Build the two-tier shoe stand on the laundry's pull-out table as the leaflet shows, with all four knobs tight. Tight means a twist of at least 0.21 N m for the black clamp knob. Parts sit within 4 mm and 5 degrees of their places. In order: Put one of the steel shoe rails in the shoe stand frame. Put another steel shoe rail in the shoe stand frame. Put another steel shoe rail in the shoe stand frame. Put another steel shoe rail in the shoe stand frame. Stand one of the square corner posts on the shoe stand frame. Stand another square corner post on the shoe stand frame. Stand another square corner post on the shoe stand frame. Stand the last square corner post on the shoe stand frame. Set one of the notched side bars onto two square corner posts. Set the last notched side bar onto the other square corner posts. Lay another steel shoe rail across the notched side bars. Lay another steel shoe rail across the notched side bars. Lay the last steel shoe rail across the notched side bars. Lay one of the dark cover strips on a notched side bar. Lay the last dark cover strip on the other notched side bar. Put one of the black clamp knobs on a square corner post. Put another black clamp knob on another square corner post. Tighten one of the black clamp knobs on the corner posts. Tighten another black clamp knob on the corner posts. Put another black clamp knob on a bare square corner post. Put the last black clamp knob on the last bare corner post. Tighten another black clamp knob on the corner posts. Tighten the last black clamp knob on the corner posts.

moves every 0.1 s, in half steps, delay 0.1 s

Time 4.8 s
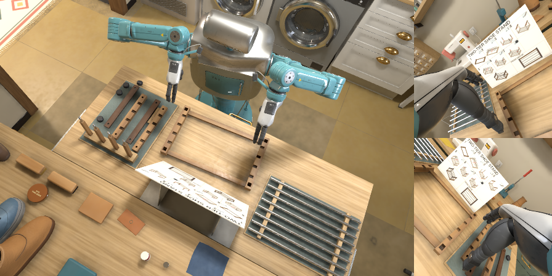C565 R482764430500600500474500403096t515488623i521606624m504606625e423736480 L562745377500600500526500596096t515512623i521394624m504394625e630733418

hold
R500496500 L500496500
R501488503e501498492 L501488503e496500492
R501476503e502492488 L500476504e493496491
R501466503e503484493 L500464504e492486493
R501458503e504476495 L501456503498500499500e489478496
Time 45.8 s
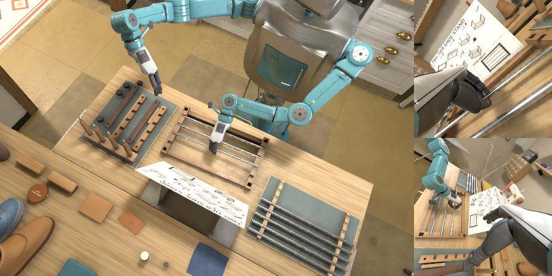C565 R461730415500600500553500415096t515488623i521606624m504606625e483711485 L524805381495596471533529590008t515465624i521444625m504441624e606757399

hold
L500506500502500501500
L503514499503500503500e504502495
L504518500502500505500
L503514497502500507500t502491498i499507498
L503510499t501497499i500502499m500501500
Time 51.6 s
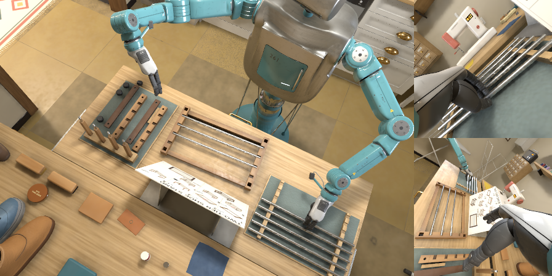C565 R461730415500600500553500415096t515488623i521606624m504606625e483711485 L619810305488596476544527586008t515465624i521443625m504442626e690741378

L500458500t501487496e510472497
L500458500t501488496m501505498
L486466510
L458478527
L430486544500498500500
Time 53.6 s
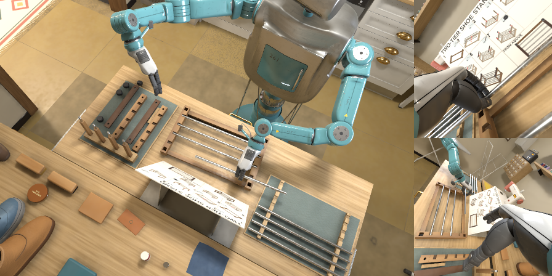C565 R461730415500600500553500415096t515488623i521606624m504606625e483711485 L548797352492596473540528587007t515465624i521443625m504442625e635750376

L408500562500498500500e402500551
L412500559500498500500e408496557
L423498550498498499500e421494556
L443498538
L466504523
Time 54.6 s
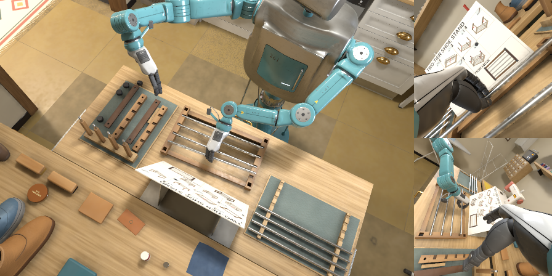C565 R461730415500600500553500415096t515488623i521606624m504606625e483711485 L520800370494596472539528588007t515465624i521443625m504442625e605751395

hold
hold
L501506498500502500500t500488496
L501512498500504500500
L501520498
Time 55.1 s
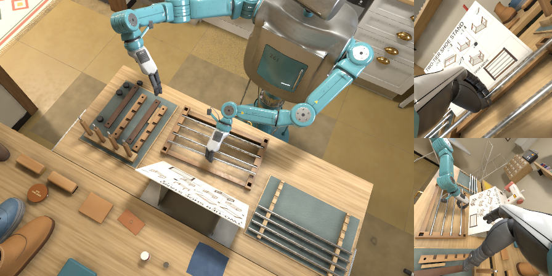C565 R461730415500600500553500415096t515488623i521606624m504606625e483711485 L520802370493596473540528587007t515465624i521443625m504442625e606752395

L500524500500502500500
L495518502
L495508502
L495500502
hold
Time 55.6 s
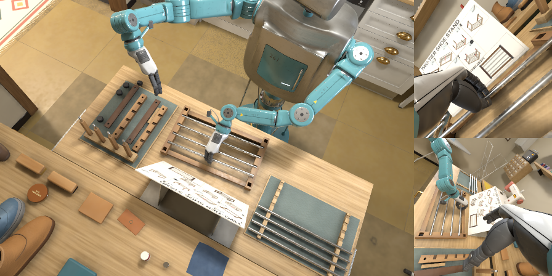C565 R461730415500600500553500415096t515488623i521606624m504606625e483711485 L520805370493596473541528587007t515465624i521443625m504442625e605753396

hold
hold
L500504500503500503500
L502510501504500506500
L503516499504500506500
L503516499502500505500t500491497i500506498m500504498
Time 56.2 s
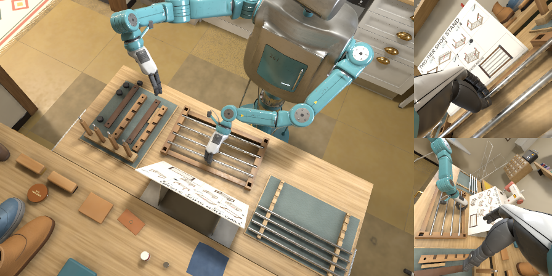C565 R461730415500600500553500415096t515488623i521606624m504606625e483711485 L519807370490596475540527588007t515465624i521443625m504442625e606754396

L503510499t500497499i500502499m500501499
L503504499499500502500t500501500i500499500m500499500
Lt500501500i500499500
L500500500t500501500i500498500m500498500
Lt500502500i500498500m500497500
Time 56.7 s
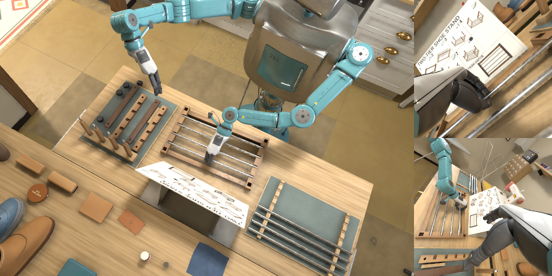C565 R461730415500600500553500415096t515488623i521606624m504606625e483711485 L520808370488596475539528588011t515467624i521441625m504441625e607755396

Lt500504500i500496500m500496500
Lt500503500m500496500
hold
Li500498500
hold
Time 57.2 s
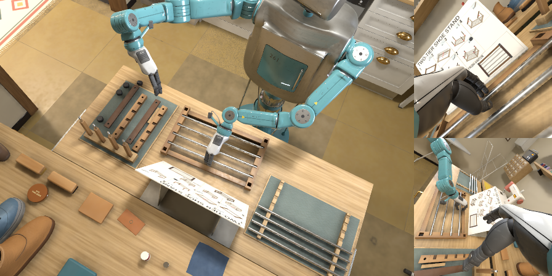C565 R461730415500600500553500415096t515488623i521606624m504606625e483711485 L520808370488596475539528588019t515470624i521437625m504436625e607755396

L500496500
L500478500
L500460500
L500456500e502478484
L500462500e499478487
L500470500
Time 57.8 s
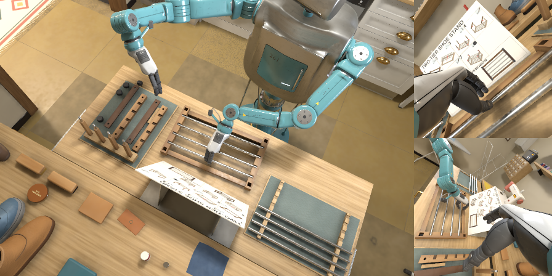C565 R461730415500600500553500415096t515488623i521606624m504606625e483711485 L520802370488596475539528588019t515470624i521436625m504436625e608753394

L500474500
L500484500
hold
hold
B500499501
B503491507
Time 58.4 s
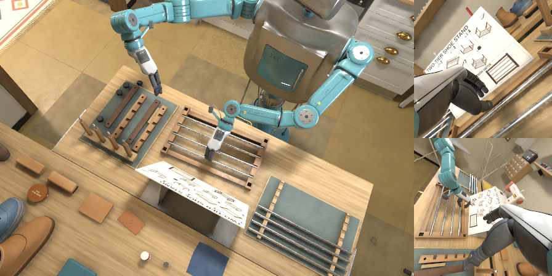C565 R461730415500600500553500415096t515488623i521606624m504606625e483711485 L520796370488596475539527588019t515470624i521436625m504436625e608750392

B508478519
B513464531
B517455539
B518452542
B516455539
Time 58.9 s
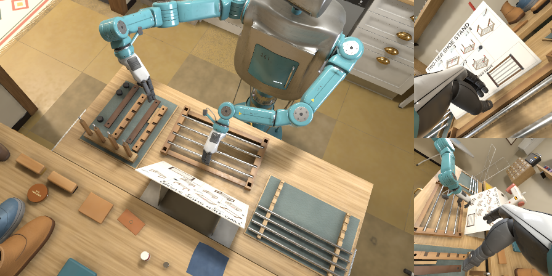C565 R453730406500600500560500420096t515488623i521606624m504606625e469711477 L515796366490596474532528591019t515470624i521436625m504436625e601750395

B513465531
B508479518
hold
hold
hold
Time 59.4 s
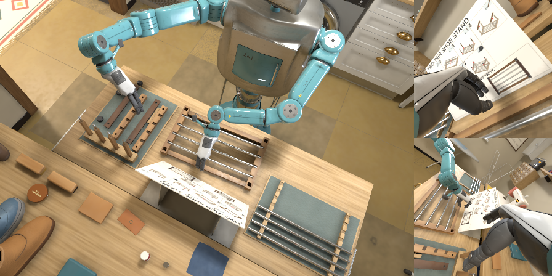C565 R445730394500600500567500426096t515488623i521606624m504606625e454711467 L510797360493596473523527593019t515470624i521436625m504436625e593750398

hold
hold
hold
hold
hold
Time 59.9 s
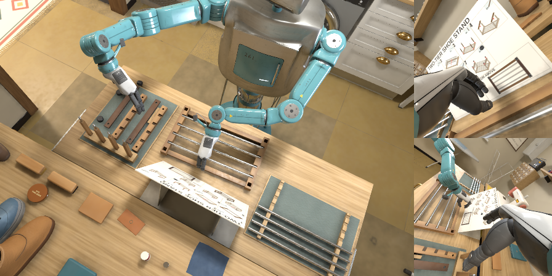C565 R445730395500600500567500426096t515488623i521606624m504606625e454711467 L511796361493596473523528593019t515470624i521436625m504436625e594750398

hold
R497522497493496506500t500504501i500496501m500496500 L523488496500506500500
R496548492485494511500t500510501i500490501m500490500 L550476493500512500500
R497570490477490517500t500511501i500488501m500488500 L577464488500518500500
R495580490473488520500t500513500i500488500m500488500 L590456487500522500500e615484449
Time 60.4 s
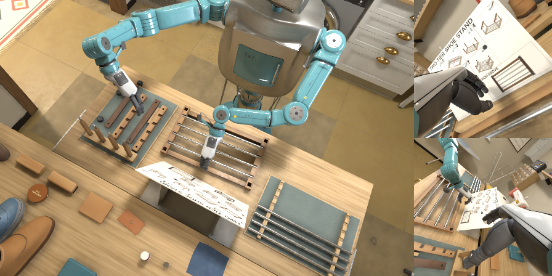C565 R445734394496600495569499427093t515493624i521600626m504602625e452715470 L516794360492596474527528592019t515470624i521436625m504436625e600750394

R493586489473486522500t500512500i500489500m500488500 L598452484500524500500e626474455
R493588489471486521500t500512500i500489500m500488500 L600450484500524500500e626470466
R493588489471488521500t500513500i500489500m500488500 L600452484500524500500e627468480
R493590489471488521500t500511500i500489500m500488500 L600450484500524500500e628464490
R492588488471486521500t500510500i500488500m500488500 L600450484500524500500e625458502
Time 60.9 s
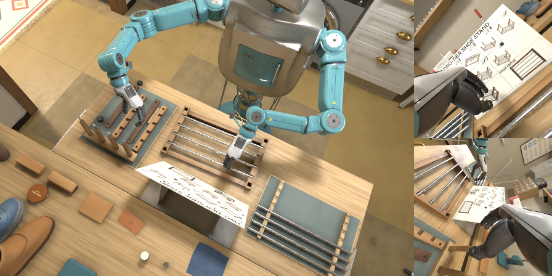C565 R442758389478592466578496437050t515514625i521579626m504580625e448732486 L543781356486596475547529583019t515470624i521436625m504436625e638742384

R492590488473486522500t500509500i500494500m500495500 L602452485500524500500
R492590488473488522500t500502500i500495500m500495500 L600450484500524500500
R493592489471488521500t500503500m500496500 L599452486503524499500
R492586488471488521500t500503499i500496499m500498499 L599450486502524501500
R493580489475488521500t501512498i500491498m500496499 L600450484500524500500
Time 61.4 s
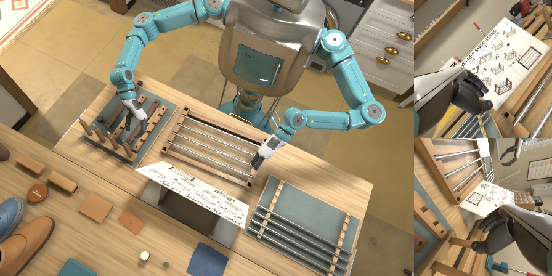C565 R440782385467574442585497448031t515523625i521569626m504569625e450745493 L569768352481596479564529571019t515470624i521436625m504436625e669731391

R495564492481490516500t500502500i500498500m500499500e514536503 L601450482500526500500
R496548494486494510500t500507498i500496499m500497499 L600452484500526500500
R497534497492498505500t499496501i500505501m500501501 L600452484500524500500
R501526498 L598452484500522500500
R500514500i500504501 L592454483502522501500
